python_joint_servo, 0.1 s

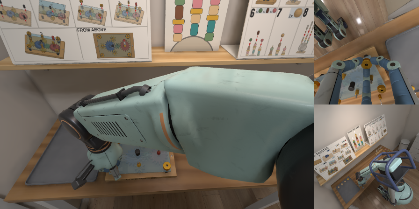R joints -53 9 103 -13 61 24, 305 342 58, 0 0 -100, 83 56 0, 20, tips 0 -18 146, 16 9 146, -15 9 146. Torso joints 28. Base. Head -3 42. Camera 105 206 518, 74 -4 -67, -5 -100 0
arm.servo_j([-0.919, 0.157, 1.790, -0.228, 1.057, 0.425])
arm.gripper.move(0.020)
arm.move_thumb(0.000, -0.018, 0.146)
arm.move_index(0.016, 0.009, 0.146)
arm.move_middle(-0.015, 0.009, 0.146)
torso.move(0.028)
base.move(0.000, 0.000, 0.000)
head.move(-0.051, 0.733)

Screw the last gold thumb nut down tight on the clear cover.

arm.servo_j([-0.923, 0.155, 1.791, -0.236, 1.058, 0.886])
arm.gripper.move(0.005)
arm.move_thumb(0.000, 0.000, 0.137)
arm.move_index(-0.007, -0.004, 0.132)
arm.move_middle(0.007, -0.004, 0.132)
